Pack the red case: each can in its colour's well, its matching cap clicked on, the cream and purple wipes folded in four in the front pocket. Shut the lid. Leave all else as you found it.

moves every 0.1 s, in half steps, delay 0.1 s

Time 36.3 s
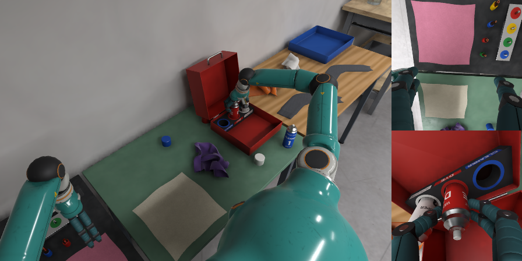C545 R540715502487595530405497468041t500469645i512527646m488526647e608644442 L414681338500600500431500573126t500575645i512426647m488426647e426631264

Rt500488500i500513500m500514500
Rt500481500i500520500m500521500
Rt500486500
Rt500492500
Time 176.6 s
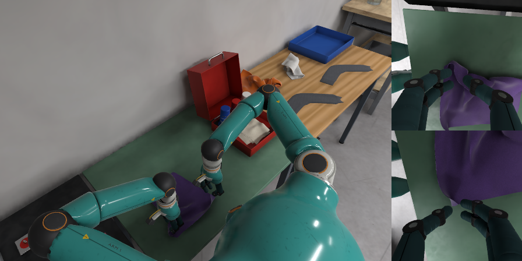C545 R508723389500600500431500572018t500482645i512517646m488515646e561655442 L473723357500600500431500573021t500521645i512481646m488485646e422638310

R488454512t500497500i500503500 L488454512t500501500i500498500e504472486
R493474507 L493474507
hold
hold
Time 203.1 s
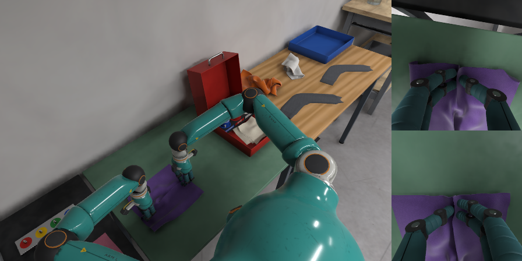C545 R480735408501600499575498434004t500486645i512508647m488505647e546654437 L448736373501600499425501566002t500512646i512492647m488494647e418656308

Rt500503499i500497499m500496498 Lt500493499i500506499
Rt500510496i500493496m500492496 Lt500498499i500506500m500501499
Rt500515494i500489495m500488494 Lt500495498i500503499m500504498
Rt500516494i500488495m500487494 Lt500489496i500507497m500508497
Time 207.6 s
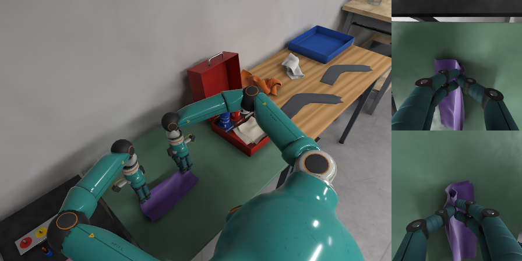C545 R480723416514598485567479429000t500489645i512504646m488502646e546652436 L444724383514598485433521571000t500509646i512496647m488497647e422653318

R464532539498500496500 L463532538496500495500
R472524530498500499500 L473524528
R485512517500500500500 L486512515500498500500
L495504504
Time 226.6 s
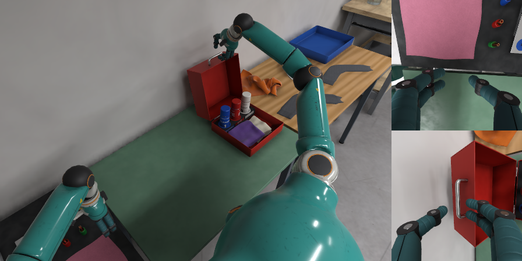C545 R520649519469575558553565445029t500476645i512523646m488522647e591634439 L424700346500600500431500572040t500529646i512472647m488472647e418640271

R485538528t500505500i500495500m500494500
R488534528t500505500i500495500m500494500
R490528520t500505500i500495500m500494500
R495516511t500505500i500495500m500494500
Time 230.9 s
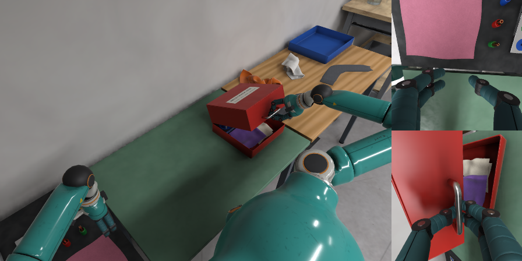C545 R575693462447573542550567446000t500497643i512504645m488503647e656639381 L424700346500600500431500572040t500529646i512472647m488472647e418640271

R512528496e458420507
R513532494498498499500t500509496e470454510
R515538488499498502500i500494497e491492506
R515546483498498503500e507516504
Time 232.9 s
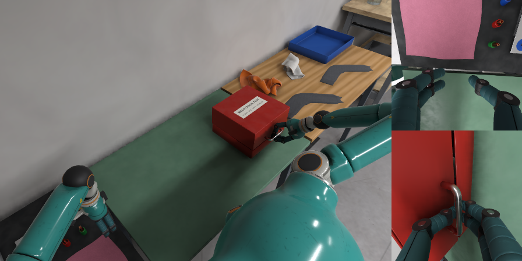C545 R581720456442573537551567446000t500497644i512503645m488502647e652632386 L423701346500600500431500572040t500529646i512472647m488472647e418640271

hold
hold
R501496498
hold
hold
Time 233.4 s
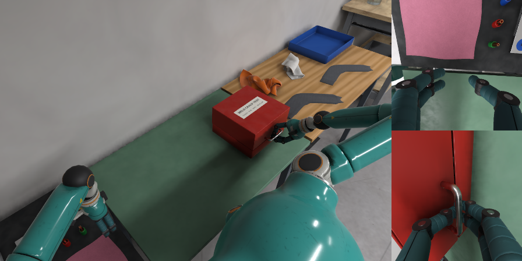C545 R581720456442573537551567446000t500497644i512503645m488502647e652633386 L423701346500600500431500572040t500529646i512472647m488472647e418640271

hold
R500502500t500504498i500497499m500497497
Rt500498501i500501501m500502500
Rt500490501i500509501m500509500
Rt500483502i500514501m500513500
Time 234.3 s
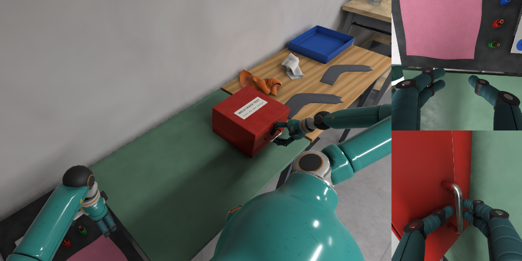C545 R581720456442573536551567446015t500486644i512517647m488518646e652633386 L424700346500600500431500572040t500529646i512472647m488472647e418640271

Rt500490502
Rt500490503
Rt500489503
Rt500489503
R499494502t500488504
R507486497t500488504
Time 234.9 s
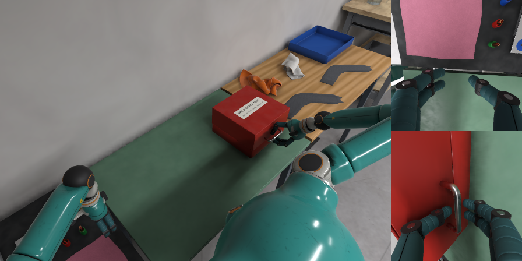C545 R581720455442573536551567446020t500482644i512519647m488520646e653633386 L424700346500600500431500572040t500529646i512472647m488472647e418640271

R514480492t500489503
R516482493500500500500e499484478
R515486495t500495501e490472489
R513488494t500503499e483462497
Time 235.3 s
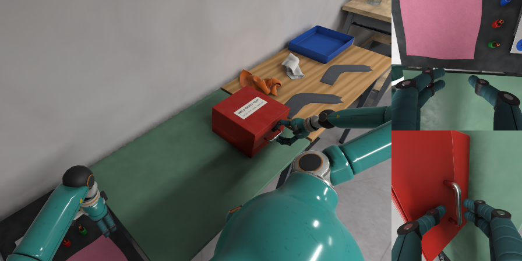C545 R584716454442573536550567446031t500472647i512519647m488520646e653631381 L424700346500600500431500572040t500529646i512472647m488472647e418640271

R513488494t500507498e473452502
R518488497t500508498e466446510
R532492505501500498500e464450513
R547494512e470462514
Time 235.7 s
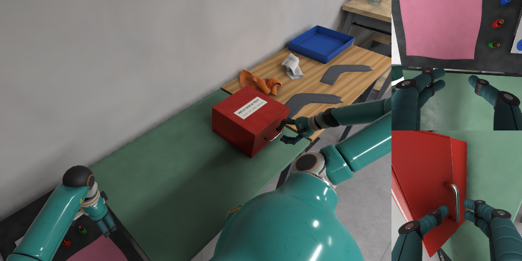C545 R588714453442573536550567445024t500478646i512519647m488520646e648621382 L423700346500600500431500572040t500529646i512472647m488472647e418640271

R554498515e480478509
R564498518
R567498517
R554498515
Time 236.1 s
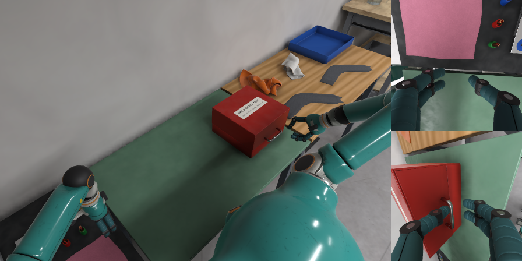C545 R601714457442573537550567446023t500479645i512519647m488520646e643616384 L423701346500600500431500572040t500529646i512472647m488472647e418640271

R536500510
R516502505
R504500500
hold
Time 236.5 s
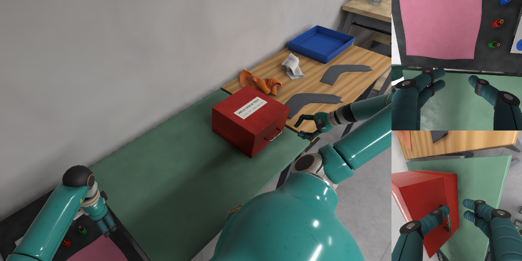C545 R608713459442573537550567446023t500479645i512519647m488520646e644617384 L423701346500600500431500572040t500529646i512472647m488472647e418640271

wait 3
R499504502
hold
R501502503
hold
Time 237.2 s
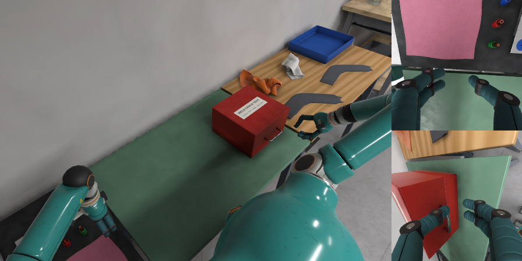C545 R608714459442573537550567446023t500479645i512519647m488520646e644618384 L423701346500600500431500572040t500529646i512472647m488472647e418640271

hold
hold
hold
hold
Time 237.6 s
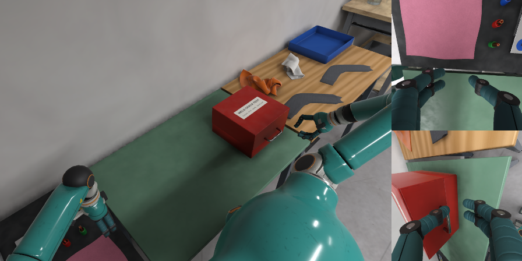C545 R608714459442573537550567446023t500479645i512519647m488520646e644618384 L423701346500600500431500572040t500529646i512472647m488472647e418640271

hold
hold
hold
hold
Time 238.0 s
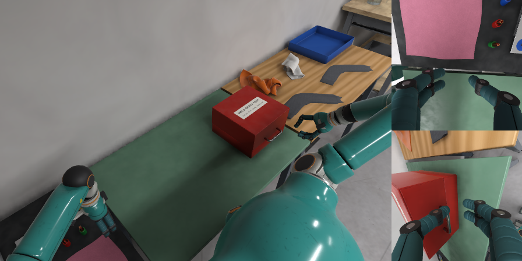C545 R608714459442573537550567446023t500479645i512519647m488520646e644618384 L423701346500600500431500572040t500529646i512472647m488472647e418640271

done
